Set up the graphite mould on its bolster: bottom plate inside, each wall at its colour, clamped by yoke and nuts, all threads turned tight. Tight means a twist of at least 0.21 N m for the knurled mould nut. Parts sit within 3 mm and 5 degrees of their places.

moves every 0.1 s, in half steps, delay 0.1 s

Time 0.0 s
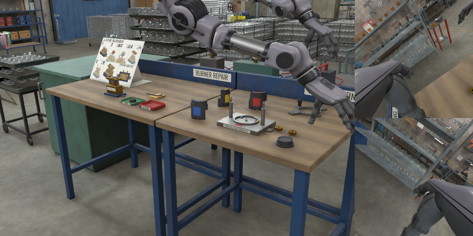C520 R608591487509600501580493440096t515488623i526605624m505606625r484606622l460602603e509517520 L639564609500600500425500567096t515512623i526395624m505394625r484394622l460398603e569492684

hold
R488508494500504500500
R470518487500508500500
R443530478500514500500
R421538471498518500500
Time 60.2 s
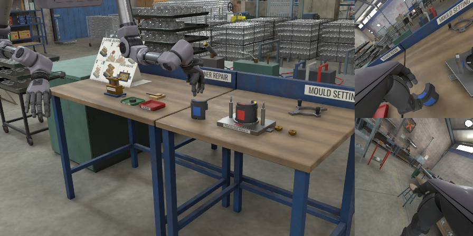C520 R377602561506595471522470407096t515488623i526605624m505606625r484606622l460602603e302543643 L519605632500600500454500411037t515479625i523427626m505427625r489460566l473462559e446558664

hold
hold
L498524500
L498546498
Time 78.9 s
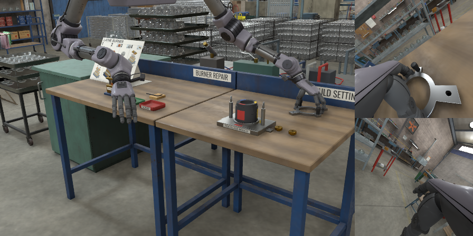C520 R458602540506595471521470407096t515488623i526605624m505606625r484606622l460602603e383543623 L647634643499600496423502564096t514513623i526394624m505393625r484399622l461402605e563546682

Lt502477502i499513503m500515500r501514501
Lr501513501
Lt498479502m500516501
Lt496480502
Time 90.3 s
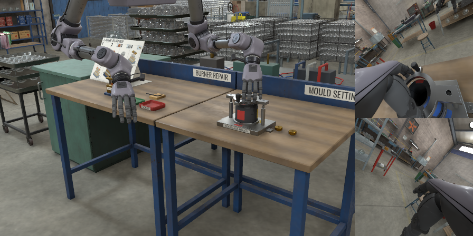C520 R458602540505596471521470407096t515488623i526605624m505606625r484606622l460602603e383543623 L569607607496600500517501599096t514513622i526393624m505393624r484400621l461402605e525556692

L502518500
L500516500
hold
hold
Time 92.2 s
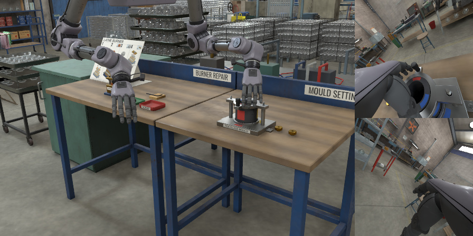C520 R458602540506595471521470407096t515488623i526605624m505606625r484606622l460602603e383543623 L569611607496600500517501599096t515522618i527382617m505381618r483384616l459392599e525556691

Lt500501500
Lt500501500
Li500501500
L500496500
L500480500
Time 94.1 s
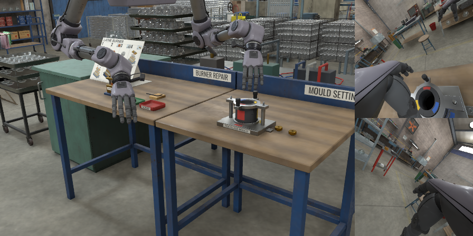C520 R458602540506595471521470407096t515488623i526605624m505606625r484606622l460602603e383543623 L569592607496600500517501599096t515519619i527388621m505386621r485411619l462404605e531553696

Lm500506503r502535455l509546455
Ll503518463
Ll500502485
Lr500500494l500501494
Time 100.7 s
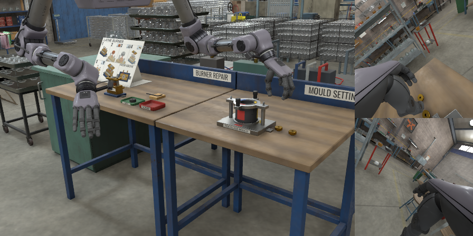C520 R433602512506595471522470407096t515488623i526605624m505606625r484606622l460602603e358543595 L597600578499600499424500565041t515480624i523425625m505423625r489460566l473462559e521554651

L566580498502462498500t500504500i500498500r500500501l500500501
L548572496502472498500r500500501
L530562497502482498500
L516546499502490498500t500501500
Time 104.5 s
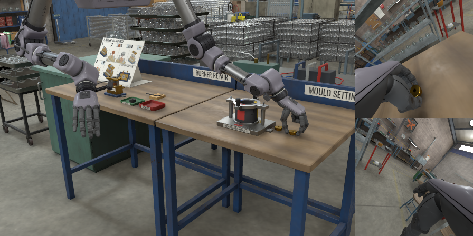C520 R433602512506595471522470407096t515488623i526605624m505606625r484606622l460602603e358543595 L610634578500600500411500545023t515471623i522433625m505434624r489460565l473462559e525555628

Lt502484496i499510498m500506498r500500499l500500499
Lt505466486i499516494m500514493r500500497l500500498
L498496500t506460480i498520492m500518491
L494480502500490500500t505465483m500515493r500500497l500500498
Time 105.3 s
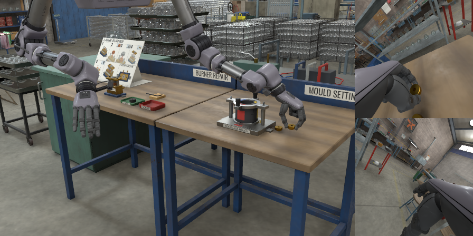C520 R433602512506596471522470407096t515488623i526605624m505606625r484606622l460602603e358543595 L607625580500600500404500527020t514469623i522433625m505436624r489460560l473462555e518557634

L459432525500430500500t503482494i499512496m500508497r500499497l500499498
L459436525500428500500t503486496i499509497m500505498l500499498
L457442527500428500500t503488497i499508498m500504499r500499498l500499498
L459448525502430502500r500499498
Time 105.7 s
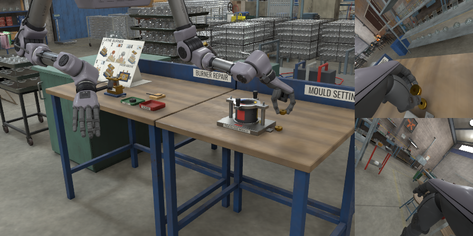C520 R433602512506596471522470407096t515488623i526605624m505606625r484606622l460602603e358543595 L598611585501600499402500478021t515470624i522433625m505436624r488459557l473461552e511559634

L459452525502430502500i499509498l500499499
L461460523500432502500t502486496i499510497m500505498r500499499
L463470523500436502500
L467480519502446502500
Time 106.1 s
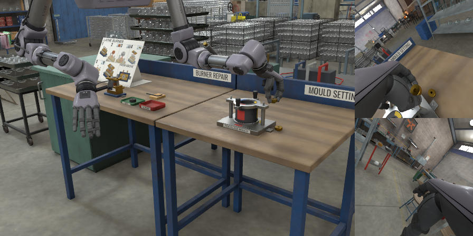C520 R433602512506595471522470407096t515488623i526605624m505606625r484606622l460602603e358543595 L590602591500600499424500435021t515471624i522433625m505436625r488458556l472460551e509560629

L474488515502456502500
L482498511502470502500t502485495
L490504506502482500500t502484495i499510497m500505498
L494506502500490500500
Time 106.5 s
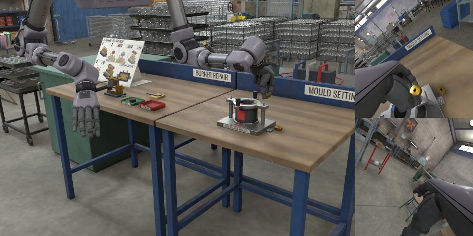C520 R433602512506595471522470407096t515488623i526605624m505606625r484606622l460602603e358543595 L585600594500600500444500417021t516470624i522433625m505436624r488457555l472460551e509559626

L496504500500494502500t502482495i499512497m500506498
Lt502482494
L500500500m500507498
hold
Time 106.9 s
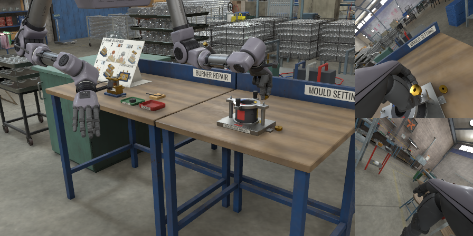C520 R433602512506595471522470407096t515488623i526605624m505606625r484606622l460602603e358543595 L584601594500600500448500415021t515470624i522433625m505436625r488457555l472460551e509559625

Lt502484495i499511497m500506498
Lt502486496m500505498
L498504500t502487496i499510497
L496510500500500498500t502488496m500504498
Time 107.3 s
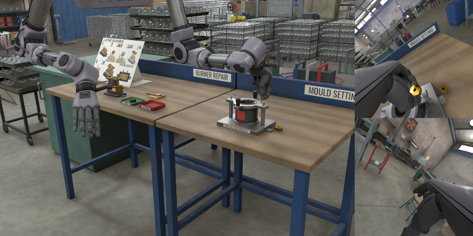C520 R433602512506595471522470407096t515488623i526605624m505606625r484606622l460602603e358543595 L584601594500600500447500415021t515470624i522433625m505436625r488457555l472460551e509559625

L496514500i499509497
L498514498t502486496
L500514500t502482495i499511497m500506498
L500512500t503477492i499514496m500508497
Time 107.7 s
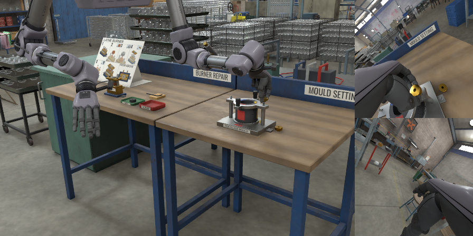C520 R433602512506595471522470407096t515488623i526605624m505606625r484606622l460602603e358543595 L584604594500600500448500415021t515471624i522434625m505436624r488457555l472460551e508560625

L500508500t503476492m500509497
Li499516496
Lt503478493i499515496
Lt503480494i499514496m500508497
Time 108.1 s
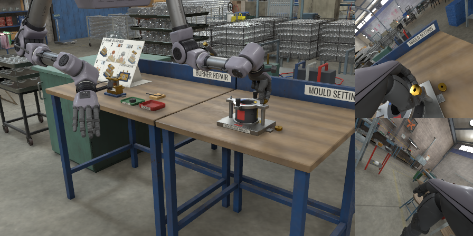C520 R433602512506595471522470407096t515488623i526605624m505606625r484606622l460602603e358543595 L584605594500600500447500415020t515470624i522434626m505436625r488457555l472460551e508560625

hold
L500504500t503478493
L498506502t503478492i499514495m500508497
L498508502
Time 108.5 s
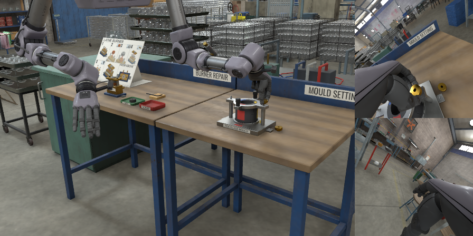C520 R433602512506595471522470407096t515488623i526605624m505606625r484606622l460602603e358543595 L583606594500600500447500415020t515470624i522434626m505436625r488457555l472460551e508560626

L500506500500508500500
L500506500500544500500t503476491i499515495m500509496
L498504500500584500500t504474490i499516495m500510496
L498504500500606500500t504473490
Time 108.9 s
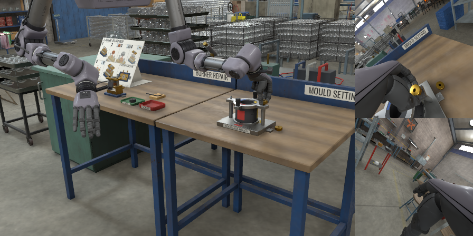C520 R433602512506596471522470407096t515488623i526605624m505606625r484606622l460602603e358543595 L584607594500600500425500434020t515470624i522434625m505437624r488457555l472460551e503561632

L500504500500612500500t504472489i499517495m500511496
L500504500500616500500
L498504500500612500500
L498504500498614500500m500510496
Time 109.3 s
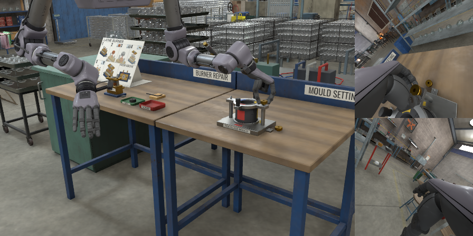C520 R433602512506596471522471407096t515488623i526605624m505606625r484606622l460602603e358543595 L584607594500600501400500506020t514470624i522434625m505437624r488457555l472460551e501559653

L498504498498614500500t504474490i499516495
L498504498498614502500t504475491m500509496
L498504498500612502500t505476491i499515495
L496504498498612502500t505477492m500508497
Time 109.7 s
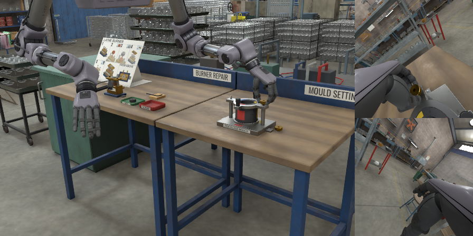C520 R433602512506596471522471407096t515488623i526605624m505606625r484606622l460602603e358543595 L584607594501600501435500576020t514470624i522434625m505437624r488457555l472460551e515549673

L496504498498612502500i499514496
L496504498498614502500
L494504498500612502500t504475491
L494504498500612502500
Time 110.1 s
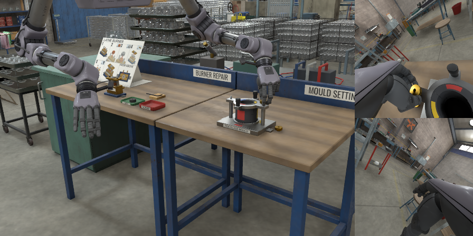C520 R433602512506596471522470407096t515488623i526605624m505606625r484606622l460602603e358543595 L584607594501600501508499600020t515471624i522434625m505437624r488457555l472460551e533540674

L494504498500614502500
L494504500500614502500
L494504500500614502500
L494504500502614502500
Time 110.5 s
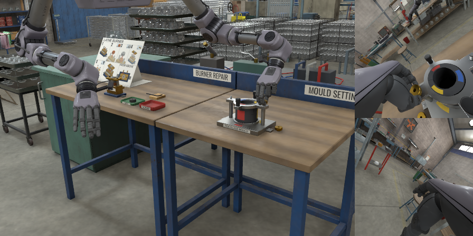C520 R433602512506595471522470407096t515488623i526605624m505606625r484606622l460602603e358543595 L584607594502600499577499563020t515471624i522434625m505437624r488457555l472460551e541543654

L494502500502606502500t504476492
L494502500502570502500
L494502500502528502500
Lt502477492i499513496m500506498
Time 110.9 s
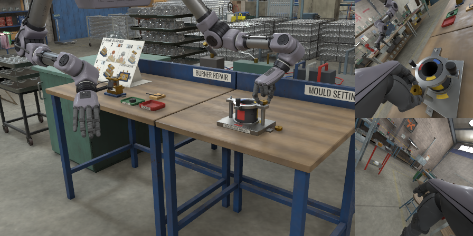C520 R433602512506595471522470407096t515488623i526605624m505606625r484606622l460602603e358543595 L584607594501600499598500518020t516471624i522435625m505438624r488457555l472460551e542545637

Lm500505498
Lt502483495i499509497m500504499
L496496502502498500500t501494498i500503499m500501499
L496490502502496500500t501500500i500499500m500500499
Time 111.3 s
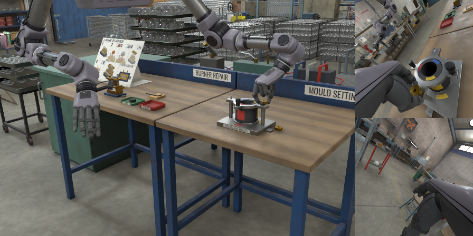C520 R433602512506595471522470407096t515488623i526605624m505606625r484606622l460602603e358543595 L584606594501600499598500519021t515472624i522435625m505437625r488457555l472460551e542545637

L496490502500486502500t501500500m500499500
L498494500500472502500t501499500i500498500m500499500
L500500502500440500500t501499499m500498500
L498500502500412500500t501501499i500497500m500497500
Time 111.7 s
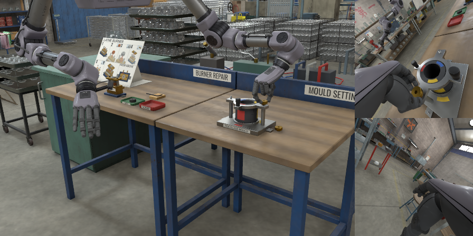C520 R433602511506595471522470407096t515488623i526605624m505606625r484606622l460602603e358543595 L584605593500600500592500539026t515475625i522433625m505436624r488457555l472460551e542544644

L498500504500396500500t501505499i501494500m500493500r500501503l500501502
L498500502498390500500t500505500m500493501r500501505l500501504
L500500498498390500500t499503500r500501506l500501504
L498500500498392500500r500501506l500501505
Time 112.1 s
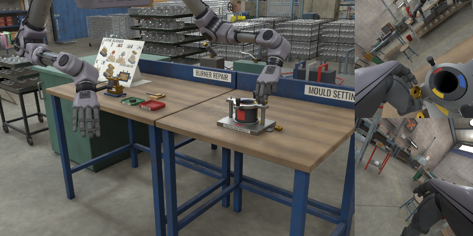C520 R433602512506596471522471407096t515488623i526605624m505606625r484606622l460602603e358543595 L584605594500600501541499591037t516480624i523427625m505429625r488458560l473461555e538540667

L498500498498392500500m500499500r500501505l500501504
L498500500498392498500m500499500r500501504l500501504
L500498498498392498500
L498498498498392498500
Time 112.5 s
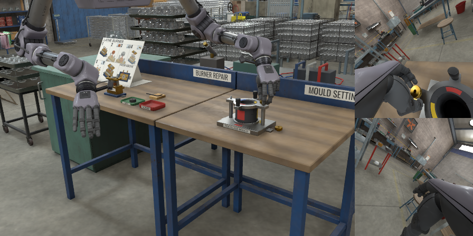C520 R433602512506596471522470407096t515488623i526605624m505606625r484606622l460602603e358543595 L583605594499600501467498594037t515480624i523427625m505428625r489460566l473462559e525542677

L498500498498394496500
L500500498500394496500
L500500498500392498500
L502498498500392498500
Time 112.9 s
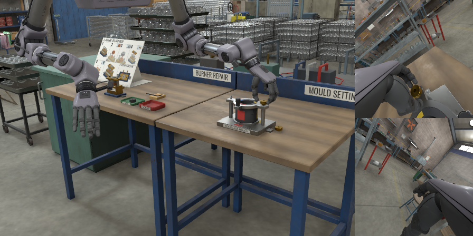C520 R433602512506595471522470407096t515488623i526605624m505606625r484606622l460602603e358543595 L583605594499600500412499547037t515480624i523427625m505427625r489460566l473462560e507554666

L500500498500390498500
L500500498502390498500
L500500498502390498500
L502498500502392500500
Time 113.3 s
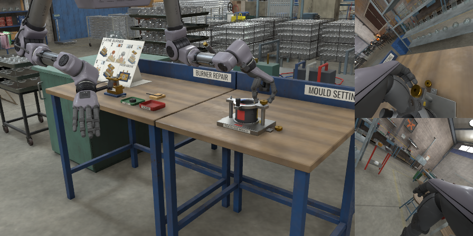C520 R433602512506595471522470407096t515488623i526605624m505606625r484606622l460602603e358543595 L583605594500600499404499472037t515480624i523427625m505427625r489460566l473462560e500561644

L500498500502392500500
L500498498502400500500
L500498498502434500500
L500498500502472500500
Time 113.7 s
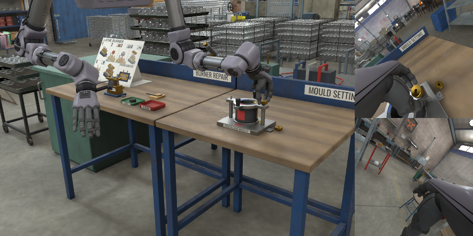C520 R433602512506595471522470407096t515488623i526605624m505606625r484606622l460602603e358543595 L584605593500600499440499420037t515480624i523427625m505427625r489460566l473462560e506560628

L498500502502494500500
hold
Lt500499500i500501500m500502500
L502502500t500496500i500504500m500505500
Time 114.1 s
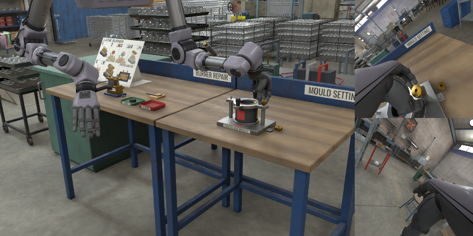C520 R433602512506595471522470407096t515488623i526605624m505606625r484606622l460602603e358543595 L583605594500600500442500418037t515479624i523427625m505428625r489460566l473462560e507560627

L500504500500502500500t500492500i499508500
L500504500500504500500t500491500i500504500m500505500
L500502500500508500500t500497500i500504500m500505500
L500500500500516500500t500497500i500499500m500505500
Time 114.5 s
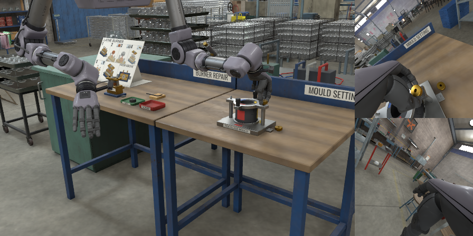C520 R433602512506596471522470407096t515488623i526605624m505606625r484606622l460602603e358543595 L583606594500600500440500420024t515472624i522432625m505434625r489460566l473462560e506560627

L500500500500530500500t501494499i500505499m500503499
L500502500500558500500t502477492i499513496m500509495r500500498l500500498
L500502500500588500500t503470488i499518495m500513494r500500497
L500500500500604500500m500513494l500500497
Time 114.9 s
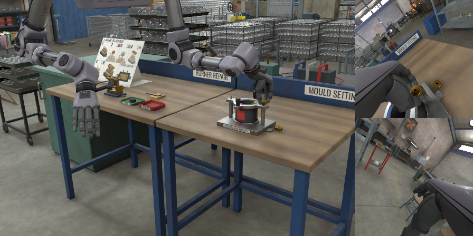C520 R433602512506596471522470407096t515488623i526605624m505606625r484606622l460602603e358543595 L583606594500600500414500449020t515470624i522433625m505436624r489460564l473462558e501561637

L500500500500604500500t504469486i498519494m500514494r500500497
L500500498500604500500t505465483i498521492m500516492r500500497l500500498
L500500498498606500500t505467485i498520493m500515493l500500498
L500500498498608500500t505470487i499518494m500514494r500500497l500500498
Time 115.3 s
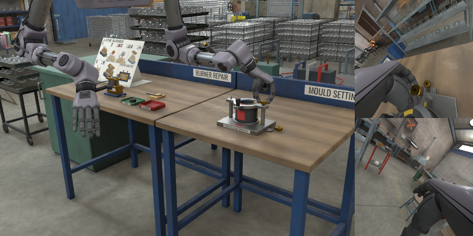C520 R433602512506596471522471407096t515488623i526605624m505606625r484606622l460602603e358543595 L583606594500600501402500521020t513469623i522433625m505436624r489460561l473462556e502558657

L500500498498608500500t506475490i499515495m500511495l500500498
L500500498498606500500t506474489m500512495r500499497l500499498
L498500498498604502500t506473489i499516495l500499498
L498500498500606502500t506473489i499515495m500511495r500499498l500499498
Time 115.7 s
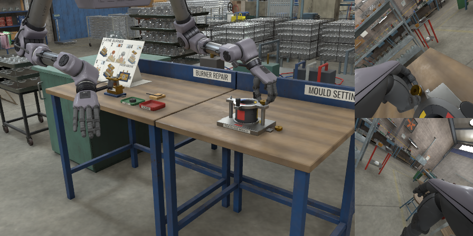C520 R433602512506596471522471407096t515488623i526605624m505606625r484606622l460602603e358543595 L584606594501600501444500583020t514470623i522434625m505436624r488459557l473462553e517547675

L498500496500604502500
L496500496500604502500
L496500496500608502500r500498499l500499499
L496500496498608504500
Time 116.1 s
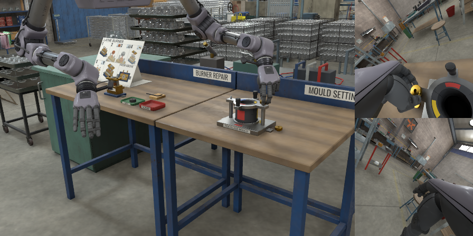C520 R433602512506595471522470407096t515488623i526605624m505606625r484606622l460602603e358543595 L584606594502600501515498599020t515470624i522434625m505436624r488458556l473461552e534540673

L494498498498608504500t505471488i499516495m500511495l500499499
L494498498500608502500
L494500498502610502500
L494500498502608502500
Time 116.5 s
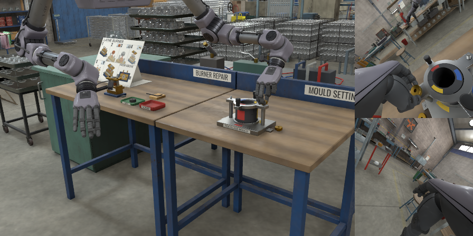C520 R433602512506595471522470407096t515488623i526605624m505606625r484606622l460602603e358543595 L584606594501600500580499560020t514470624i522434625m505436624r488457556l472460551e541543652

L494498498502598502500
L494498498502564502500
hold
L494500502502506500500t504472488i499515495m500509496
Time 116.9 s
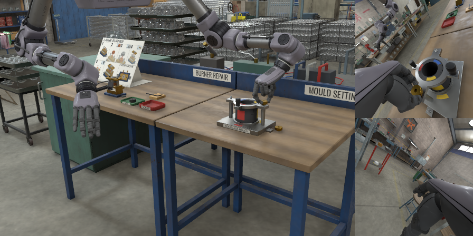C520 R433602512506595471522470407096t515488623i526605624m505606625r484606622l460602603e358543595 L584606593500600499598500518020t515471624i522434625m505437624r488457556l472460551e542545636

hold
hold
L494496500502496500500t503478493i499511497m500506498
L494496500502492500500t501492498i500504499m500502499
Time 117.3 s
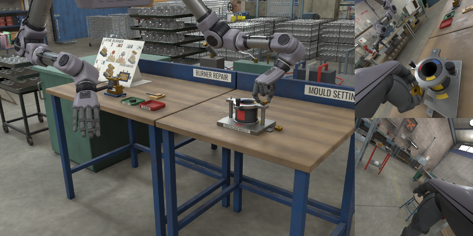C520 R433602512506595471522470407096t515488623i526605624m505606625r484606622l460602603e358543595 L584606594500600499598500518020t515471624i522434625m505437624r488457556l472460551e542545637

L494496500502484500500t501500500i500499500m500499500
L496496500502472500500t501500500
L498498502502440500500i500498500m500498500
L498502502500410500500t501499499i500498500
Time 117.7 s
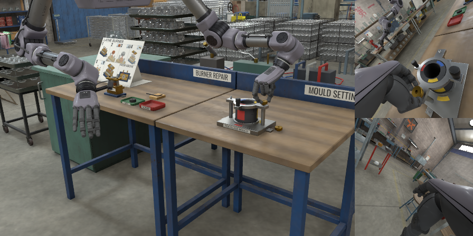C520 R433602512506595471522470407096t515488623i526605624m505606625r484606622l460602603e358543595 L584605593501600500592499538025t515474624i522433625m505436624r488457556l472460551e542544643

L496502504500394500500t500501499i500496500m500497500
L496502504500390502500t501505499i501494500m500493500r500501503l500501502
L496502500498390500500t500505500m500492501r500503506l501502505
L498502500498390500500i500498500m500495501r500503506l501502506
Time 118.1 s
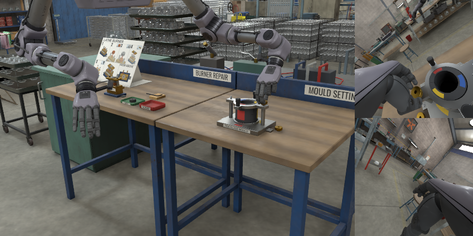C520 R433602512506596471522470407096t515488623i526605624m505606625r484606622l460602603e358543595 L584605594500600501542499591034t515478623i523428625m505430624r488458558l473461553e538540667

L498502500498390500500m500498501r500502506l500501505
L498500498498392498500r500500505l500500504
L498500498498390498500
L496500498498392498500r500500502
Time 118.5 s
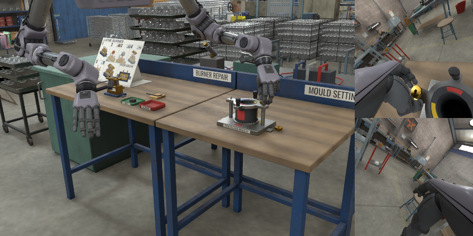C520 R433602512506596471522470407096t515488623i526605624m505606625r484606622l460602603e358543595 L584605594499600501467498594037t515480624i523428625m505428625r489460565l473462559e525543677

L498500498498392496500
L498498498498392496500
L498500498500388498500
L498500498500392498500
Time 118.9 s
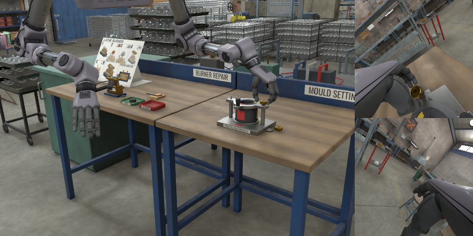C520 R433602512505595471522470407096t515488623i526605624m505606625r484606622l460602603e358543595 L583606594499600500411499546037t515480624i523428625m505428625r489460566l473462559e507554665

L500498498500392496500
L498498500500390498500
L498498498502390498500
L500498498502392498500
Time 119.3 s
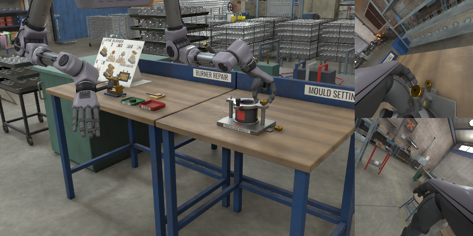C520 R433602512506595471522470407096t515488623i526605624m505606625r484606622l460602603e358543595 L583606594499600499404499473037t515480624i523428625m505428625r489460566l473462559e500561644

L500498498502390498500
L500498500502400498500
L500498500502434498500
L498498500502470498500
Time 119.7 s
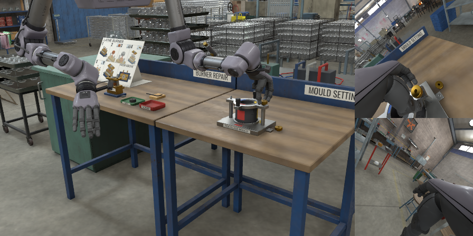C520 R433602512506595471522470407096t515488623i526605624m505606625r484606622l460602603e358543595 L584605594500600500440500420037t515480624i523428625m505428625r489460566l473462559e507560627

hold
hold
L502504498500502500500t500499500m500502500
L502506500t500496500i500504500m500505500
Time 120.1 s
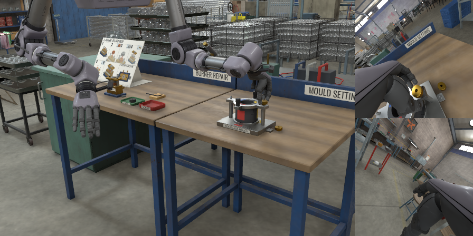C520 R433602512506595471522470407096t515488623i526605624m505606625r484606622l460602603e358543595 L583606594500600500442500419037t515480624i523428625m505428625r489460566l473462559e507560627

L500504500500504500500t500492500i499507500
L500500500500508500500t500490500i499509500m500505500
L500500500500516500500t500497500i500504500m500505500
L500500500500528500500t500498500i500498500m500505500
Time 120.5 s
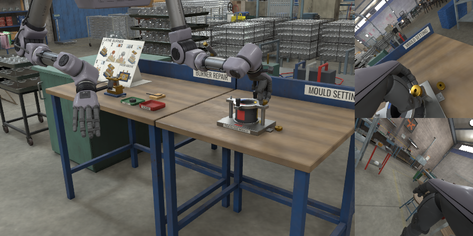C520 R433602512506596471522470407096t515488623i526605624m505606625r484606622l460602603e358543595 L584606594500600500437500422024t515472624i522432626m505434625r489460566l473462559e506560628

L500502500500558500500t501487496i499508497m500506497r500500499l500500499
L500502500500588500500t503470489i499517495m500512494r500500497l500500497
L498500500500604500500t503473490i499516495
L500500500498606500500r500500497
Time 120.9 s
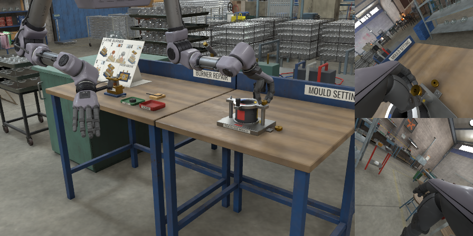C520 R433602512506596471522470407096t515488623i526605624m505606625r484606622l460602603e358543595 L583606594500600501406500466021t515470623i522433625m505436624r489460564l473462557e500561641

L500500500498606500500t503470487i499518494m500514494r500500497l500500498
L500498498498606500500t504466485i498520494m500516493l500500498
L500500498500604500500t505463482i498522493m500517492r500500497l500500498
L500500498498606500500t506463481i498522492m500518491r500499497l500499498
